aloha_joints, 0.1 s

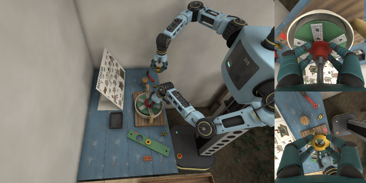R joints 91 57 -104 111 86 -77 -115, 443 -229 245, 0 1 -100, -98 19 0, 29, tips 19 -23 130, 19 22 129, -19 22 130, -19 -23 130. L joints 34 3 -64 74 21 -72 -58, 473 -59 77, 29 -15 -95, 46 89 0, 44, tips 19 31 131, 19 -30 131, -19 -26 131, -19 26 131. Torso joints 877. Base. Camera 568 529 959, 1 -61 -79, -100 -5 2
[0.588, 0.053, -1.112, 1.298, 0.368, -1.259, -1.007, 0.40, 0.019, 0.031, 0.131, 0.019, -0.030, 0.131, -0.019, -0.026, 0.131, -0.019, 0.026, 0.131, 1.590, 0.996, -1.820, 1.932, 1.496, -1.344, -2.007, 0.26, 0.019, -0.023, 0.130, 0.019, 0.022, 0.129, -0.019, 0.022, 0.130, -0.019, -0.023, 0.130, 0.877, 0.000, 0.000, 0.000]

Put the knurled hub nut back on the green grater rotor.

[0.466, 0.222, -1.153, 1.598, 0.215, -1.218, -0.887, 0.35, 0.019, 0.027, 0.131, 0.019, -0.024, 0.130, -0.019, -0.009, 0.126, -0.019, 0.009, 0.126, 1.612, 0.820, -1.766, 1.861, 1.549, -1.401, -2.075, 0.13, 0.018, -0.005, 0.123, 0.021, -0.009, 0.113, -0.017, -0.009, 0.115, -0.017, 0.009, 0.114, 0.877, 0.000, 0.000, 0.000]
